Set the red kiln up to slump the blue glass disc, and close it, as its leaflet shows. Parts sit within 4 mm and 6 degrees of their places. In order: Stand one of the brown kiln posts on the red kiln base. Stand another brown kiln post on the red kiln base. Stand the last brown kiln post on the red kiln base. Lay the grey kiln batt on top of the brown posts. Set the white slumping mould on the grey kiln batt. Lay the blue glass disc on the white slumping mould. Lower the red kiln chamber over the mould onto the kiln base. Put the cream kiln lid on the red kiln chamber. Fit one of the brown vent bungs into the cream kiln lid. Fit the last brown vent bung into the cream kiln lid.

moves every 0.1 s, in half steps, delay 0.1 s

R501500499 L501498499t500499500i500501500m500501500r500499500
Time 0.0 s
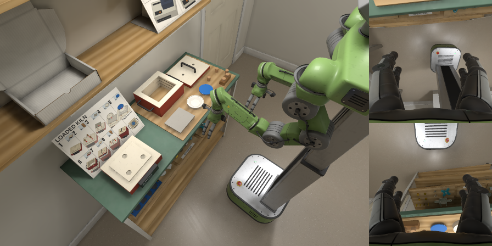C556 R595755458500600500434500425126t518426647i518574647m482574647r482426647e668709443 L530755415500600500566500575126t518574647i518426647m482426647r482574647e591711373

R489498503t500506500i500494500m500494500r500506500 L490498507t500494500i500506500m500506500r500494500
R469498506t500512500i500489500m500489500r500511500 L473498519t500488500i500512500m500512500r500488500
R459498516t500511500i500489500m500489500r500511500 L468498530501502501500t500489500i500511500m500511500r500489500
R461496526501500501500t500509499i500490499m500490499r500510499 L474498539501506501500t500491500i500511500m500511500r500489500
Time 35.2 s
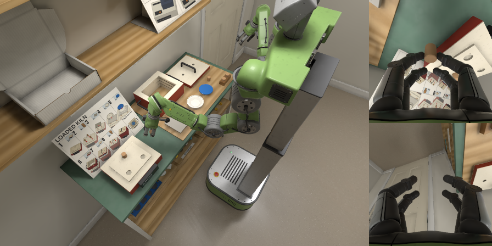C556 R591730578477593530420500441052t518466647i518534647m482534647r482466647e608715495 L435750400467594496510499401021t518518647i518481647m482486646r482513645e524725394

L446498398500472506500m500498500r500502501
L447498396499476504500t500498499i500504499
L447496396497476506500i500503499
L450498396497478506500
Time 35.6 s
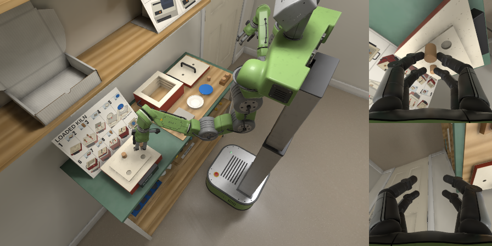C556 R591730578477593530420500441052t518466647i518534647m482534647r482466647e608715495 L424749378466593489528499404022t518519647i518481647m482484646r482515646e515723389

L452498398499480504500t500496498i500506498m500502499r500498499
L457498406499482504500t500495498i500508497m500504499r500497498
L465498416497486506500t500494498i500509497m500505499r500496498
L473500433497490506500t500492498i500512496m500506498r500494498
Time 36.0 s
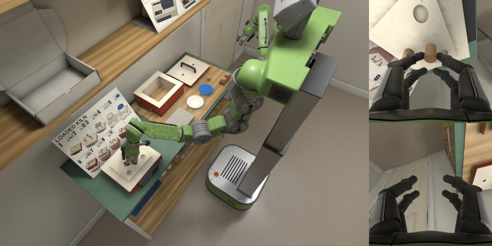C556 R590730578477593530420500441052t518466647i518534647m482534647r482466647e608715495 L414750359466593485540500408021t518518647i518481647m482487645r482512645e507719382

L482500449499492507500t500491497m500505498r500494498
L490500468499496507500t500492498r500496499
L497502480497498506500t500494498i500510497m500499500r500501500
Lt500495498i500508497m500497501r500503501
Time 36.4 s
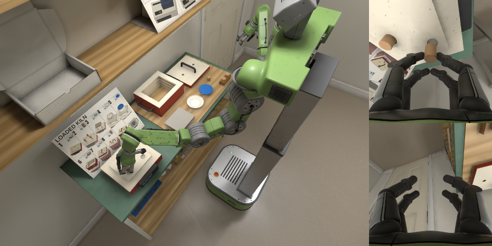C556 R590730578477593530420500441052t518466647i518534647m482534647r482466647e608715495 L411750351463591483543500410020t518518647i518482647m482492643r482508643e505719379

Lt500496499i500506499m500495502r500505502
L501498499i500505499m500495502r500505502
L501498499t500496499m500497501r500503501
hold
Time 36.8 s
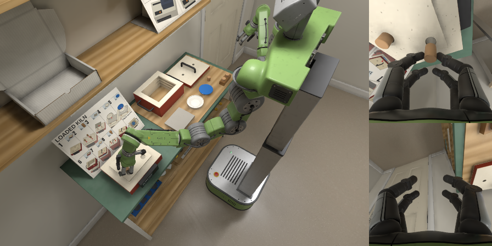C556 R590730578478593530420500441052t518466647i518534647m482534647r482466647e608715495 L411750350462591482544500410021t518518647i518481647m482486645r482513645e505719379

Lt500497499i500505499m500498501r500502501
L504498501i500504499
L506498503
Lt500498499r500501500
Lm500499500r500501500
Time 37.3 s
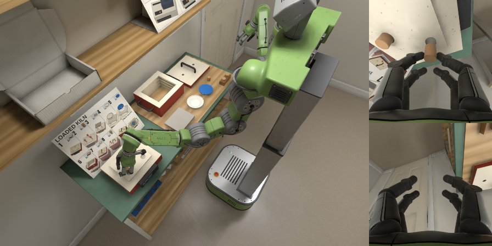C556 R591730578478593530420500441052t518466647i518534647m482534647r482466647e608715495 L412750350462591482544500410021t518518647i518481647m482485646r482515646e506720379

Li500504499
Lt500497499i500505498m500500499r500499500
Lt500495499i500508498m500503499r500497499
Lt500494498i500508497m500504498r500496498
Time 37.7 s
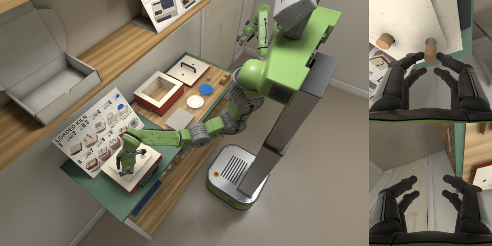C556 R590730578478593530420500441052t518466647i518534647m482534647r482466647e608715495 L412750350462591482544500410021t518518647i518481647m482485645r482514646e506720379

Li500509497m500504499r500496498
Li500508497r500498499
Lt500495498i500507497m500500501r500500501
Li500506498r500501501
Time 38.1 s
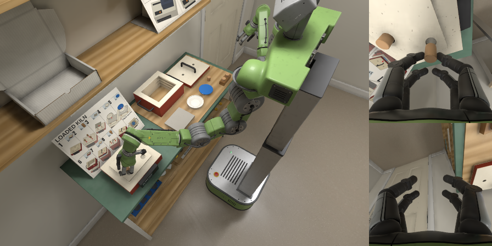C556 R591730578477593530420500441052t518466647i518534647m482534647r482466647e608715495 L412750350462591482544500410020t518518647i518482647m482489644r482511644e506720379

Lm500499500
L500504500t500496499m500499500r500501500
L499516499
L500524497
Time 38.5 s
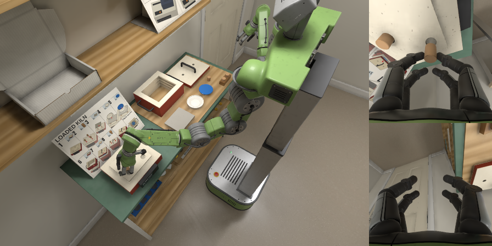C556 R591730578477593530420500441052t518466647i518534647m482534647r482466647e608715495 L411751351462591482544500410021t518518647i518481647m482487645r482512645e506720379

L501524499
L501520499
L503518500
L503512500
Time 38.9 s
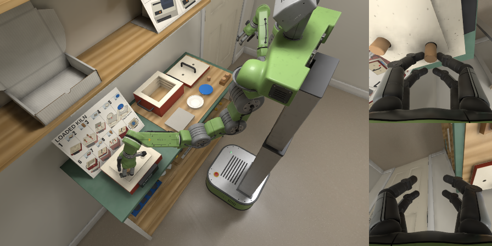C556 R590730578478593530420500441052t518466647i518534647m482534647r482466647e608715495 L411756350462591482544500410021t518518647i518481647m482487645r482513645e506722380

hold
hold
hold
Lt500498499i500503499
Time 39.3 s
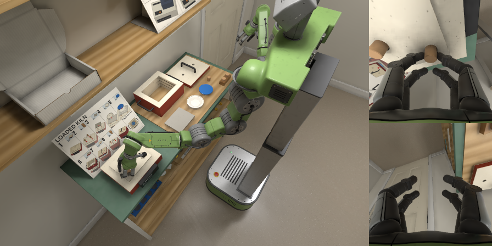C556 R591730578477593530420500441052t518466647i518534647m482534647r482466647e608715495 L411758350462591482544500410023t518519647i518480647m482487645r482513645e507722380

Lt500499500i500501500
Lt500501500i500499500m500499500r500501500
Lt500502500i500498500m500498500r500502500
Lt500503500i500498500m500497500r500503500
Lt500503500i500497500m500496500r500504500
Lt500506500i500493500m500490501r500510501
Li500495499m500490501r500510501
Li500497500r500508501
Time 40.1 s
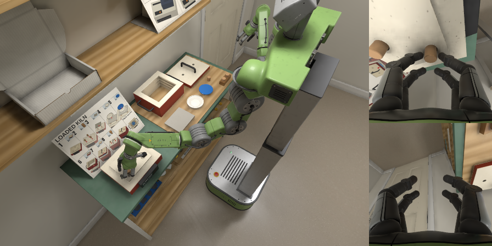C556 R591730578477593530420500441052t518466647i518534647m482534647r482466647e608715495 L411758350462591482544500410033t518525647i518475647m482480646r482520646e507722380

Li500499500m500496501
hold
hold
Lm500499500r500501500
Lt500500499
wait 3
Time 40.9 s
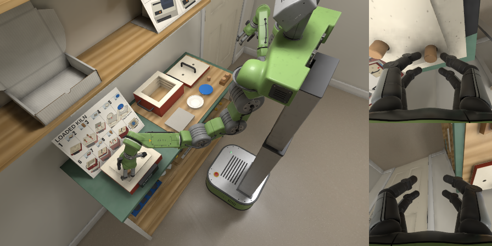C556 R591730578477593530420500441052t518466647i518534647m482534647r482466647e608715495 L411758350462591482544500410037t518527646i518474647m482473647r482526646e507722380

L501478499
L504460501
L510456513
L519466527500502497500
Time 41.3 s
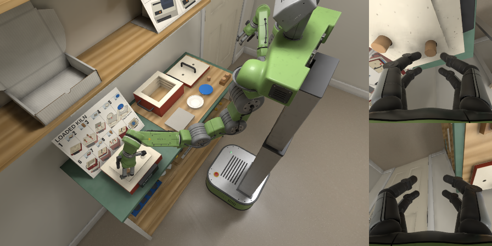C556 R590730578478593530420500441052t518466647i518534647m482534647r482466647e608715495 L412752351462591482544500410037t518527646i518474647m482473647r482526646e506720380

L531476546500506497500
L541486567500510497500
L551494583501512496500
L557498594503514494500
